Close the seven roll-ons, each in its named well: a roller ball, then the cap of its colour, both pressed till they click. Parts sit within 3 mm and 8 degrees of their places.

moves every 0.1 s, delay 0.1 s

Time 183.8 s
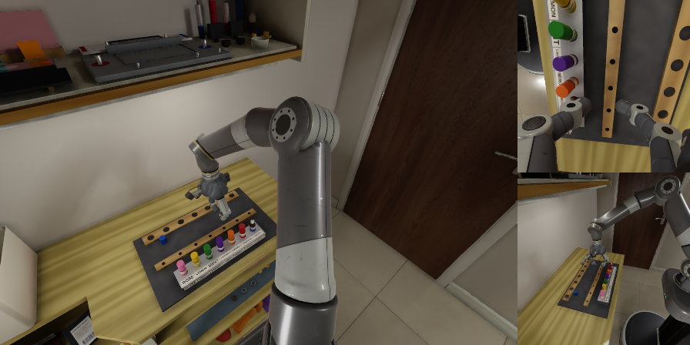C540 R453674399504600495439506579035t500470676i530624657m500527679r470624657e514554347

R440518488504500504500e471515512
R441519488503500504500e470517512
R441519488504500503500e465517510
R440519488504500503500
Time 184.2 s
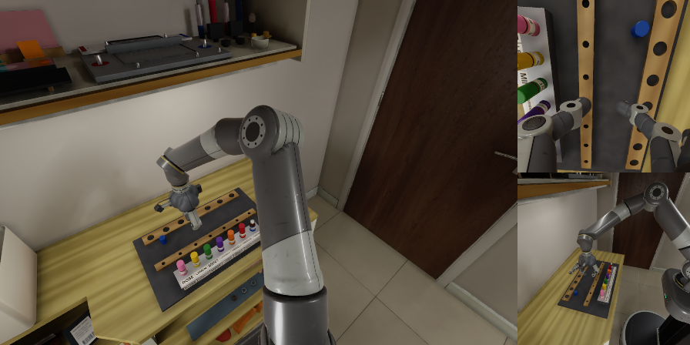C540 R427682394500600500439500579035t500470676i530624657m500527679r470624657e500561352

R443518489504500503500
R449517490503500503500
R463513493503500503500
R478508496
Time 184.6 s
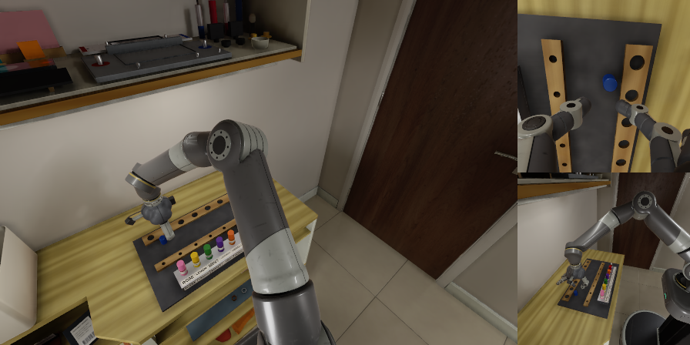C540 R405690390497600504439495579035t500470676i530624657m500527679r470624657e485569353

R491502499
hold
hold
hold
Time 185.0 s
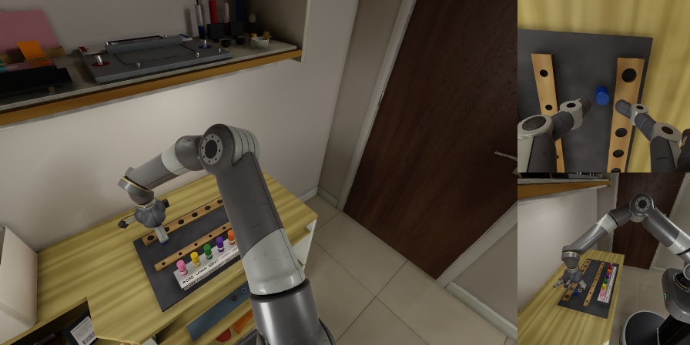C540 R402690389496600505439493579035t500470676i530624657m500527679r470624657e483569353

R501506500
R501511500
R500515500
R500515500
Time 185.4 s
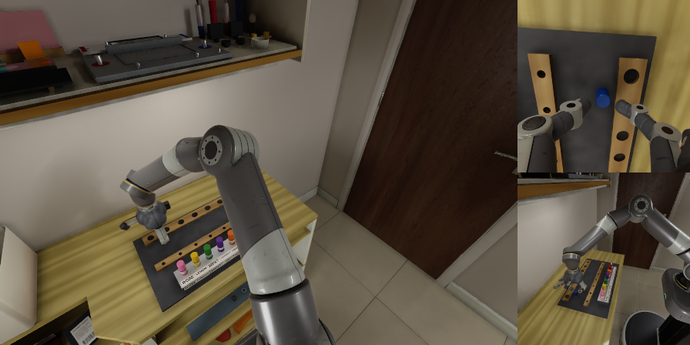C540 R403694389496600505439494579035t500470676i530624657m500527679r470624657e482571354

R500512500
R500508500e501506504
hold
hold
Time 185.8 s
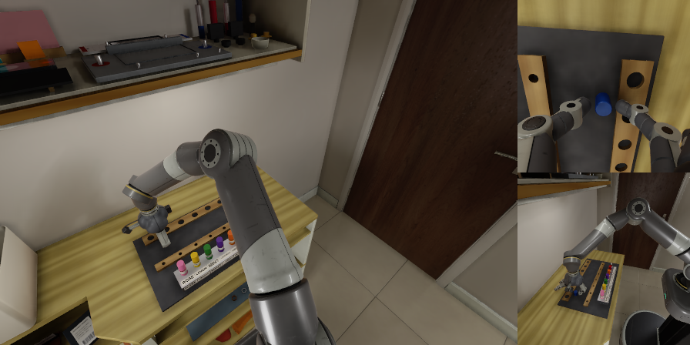C540 R402698389496600505439493579035t500470676i530624657m500527679r470624657e482574356

R500500500
hold
Rt500505500m500494500
Rt500506500
Rt500506500m500494500
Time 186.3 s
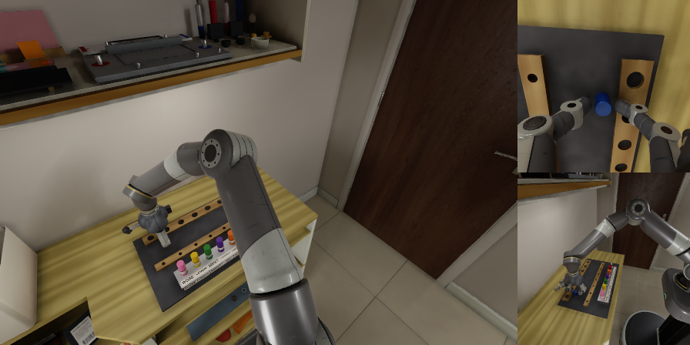C540 R402698389496600505439493579028t500473676i530624657m500524679r470624657e482574356

Rt500506500m500494500
Rt500506500m500494500
Rt500501499m500498499
Rt500504498i500498502m500492497r500498502
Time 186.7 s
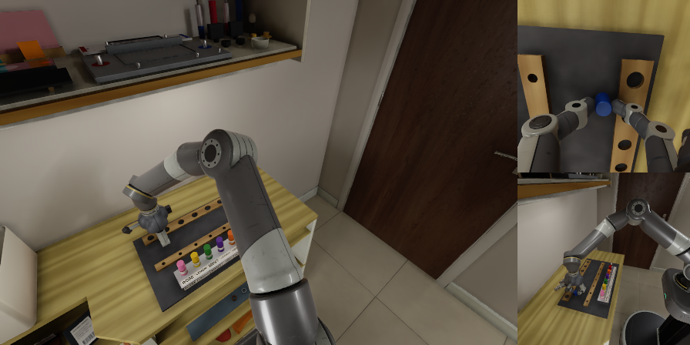C540 R402698389496600505439493579021t500476676i530624657m500520679r470624657e482574356

Rt500507497i500494505m500487495r500493506
R500499500t500510497i500493506m500484494r500493506
R500493500t500510497i500492506r500492506
R502486500i500492506r500492506
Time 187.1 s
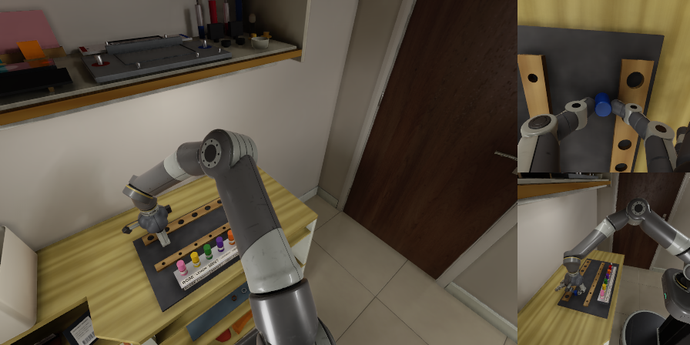C540 R402697389496600505439493579018t500477676i530617663m500519678r470617663e482573355

R510474501i500492506r500492506
R520463502i500492505r500492505
R536456505i500492505r500492505
R551456506i500492505r500492505e545465484
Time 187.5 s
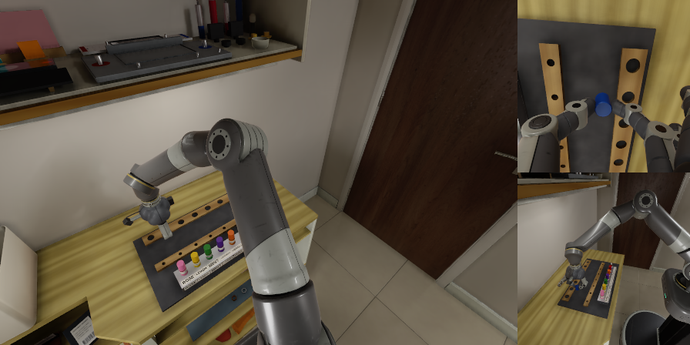C540 R411682390496600506439493579018t500477676i530607670m500519678r470607670e491562351

R560461508i500492505r500492505e549468482
R562469508i500492504r500493504e546472480
R562481507e542478482
R563492507i500496502
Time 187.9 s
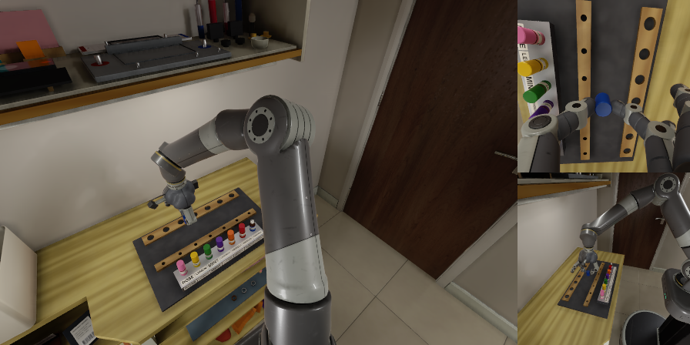C540 R438668394495600506439492579018t500477676i530598675m500519678r470599675e512549342

R563498508i500497501r500498500
R562500508
R562500508r500498501
R562501508e532495486
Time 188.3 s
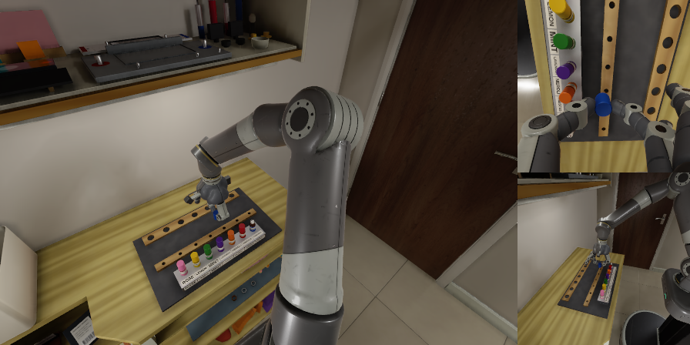C540 R465668397495600506439493579018t500477676i530595676m500519678r470597675e526544334

R560503507
R556507507
R541511505
R526513503
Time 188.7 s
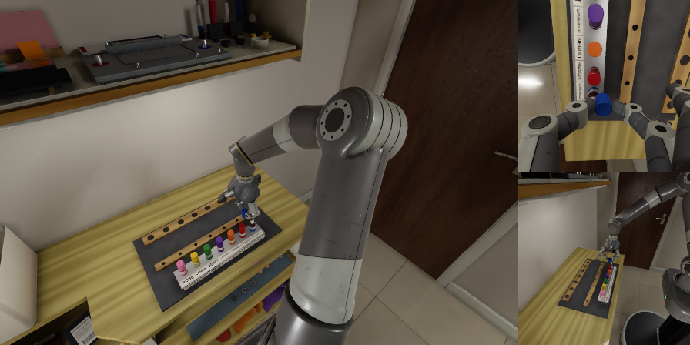C540 R489671400495600505439493579018t500477676i530595676m500519678r470596676e537544330

R512508502
hold
R500500500
hold
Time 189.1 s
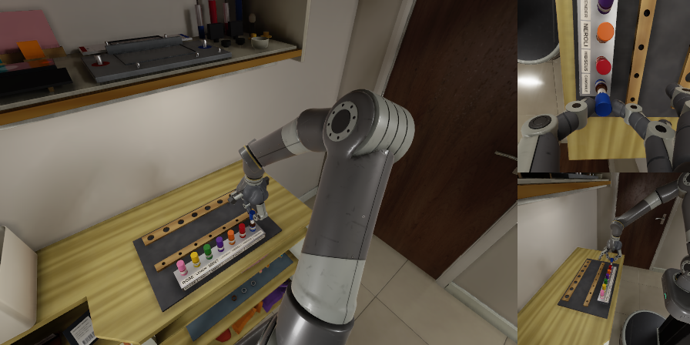C540 R492673400496600505439493579018t500477676i530595676m500519678r470596676e538544331

R500501500
R499505500
R498510499
R499513500
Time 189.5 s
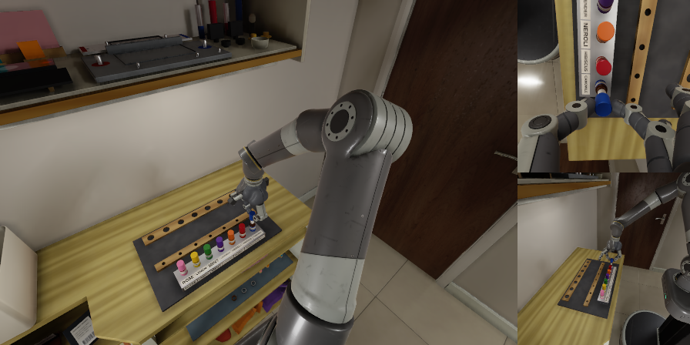C540 R492676400496600505439493579018t500477676i530595676m500519678r470596676e538545332

R500514500
R500512500
R500510500
R500508499
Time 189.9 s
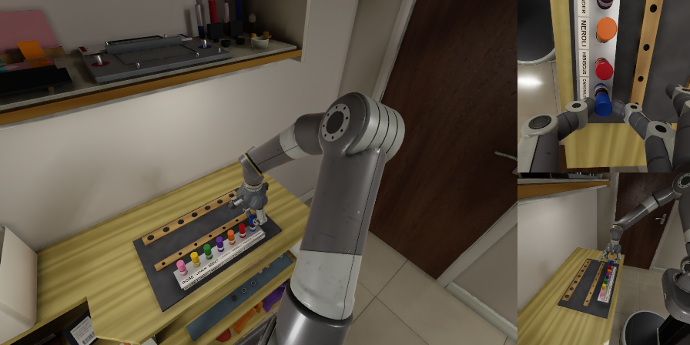C540 R492681400496600505439493579018t500477676i530595676m500519678r470596676e538547335

R500507499
hold
R500501500
hold
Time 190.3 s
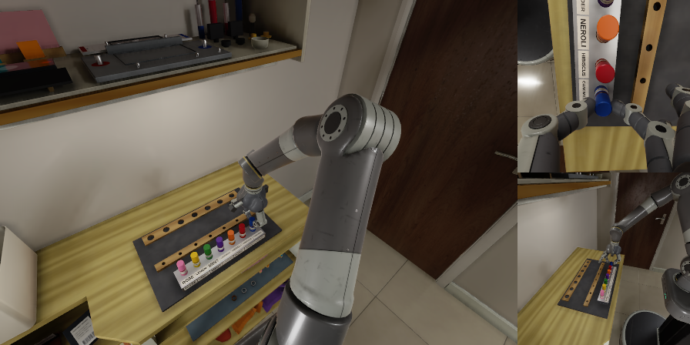C540 R492683400496600505439493579018t500477676i530595676m500519678r470596676e538548336

hold
Rt500505498m500492497
R500501500t500499500m500499500
R500500500t500498500m500501500
R500498500t500497500m500503500e503501500
R500495500499500499500t500497500m500504500
R500492501498500498500t500494500i500509496m500508500r500508496
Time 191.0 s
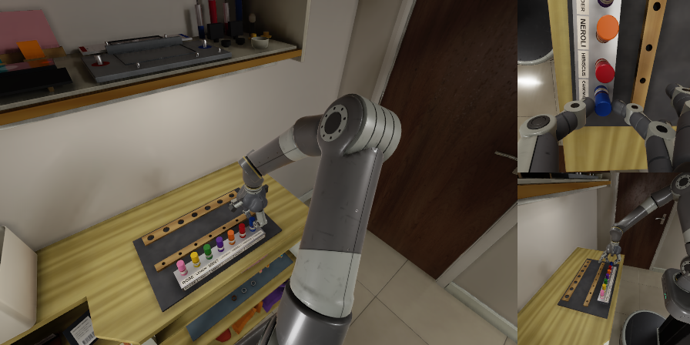C540 R492682400496600505439494579024t500475676i530595676m500521679r470596676e538548336

R498489503496500497500t500496500i500519490m500506500r500517490
R496488505494500495500i500520488r500517490
R491491511492500494500i500516489r500516489
R487496517492500494500i500512491r500513490
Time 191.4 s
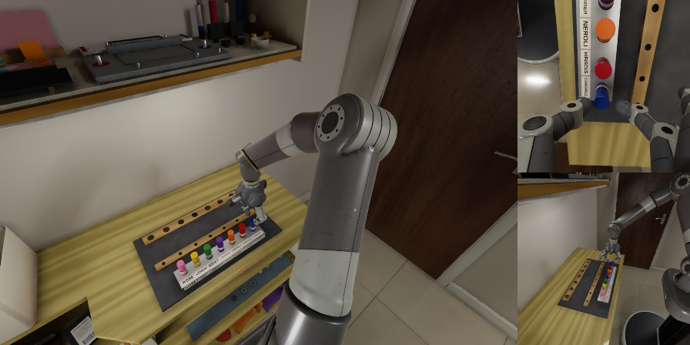C540 R490678401502600498439503579034t500470676i530614666m500528679r470612667e534550340

R488501515494500495500i500508493r500510492
R492504510495500496500i500505496
R496506504i500502498r500503497
R499509501i500504496
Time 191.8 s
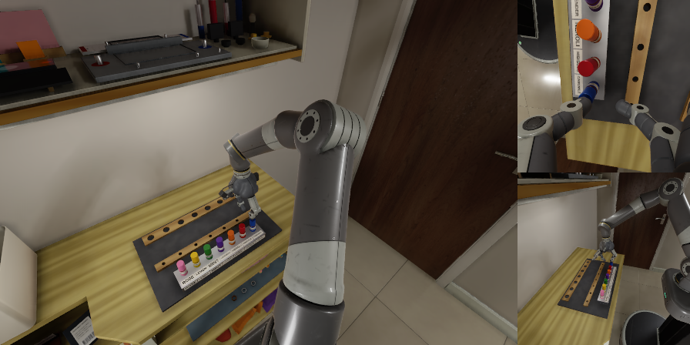C540 R486678407508599488440514579034t500470676i530622660m500528679r470624658e529556348

R501510500i500503497
R501515500i500503497
R500517500i500504496
R501518500
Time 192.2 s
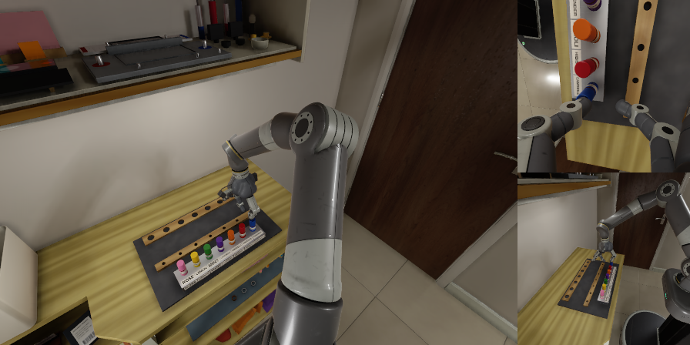C540 R486679408509599487440516579035t500470675i530622660m500528679r470624657e527558350

R502518500
Rt500500502i500503497
hold
Rt500500503
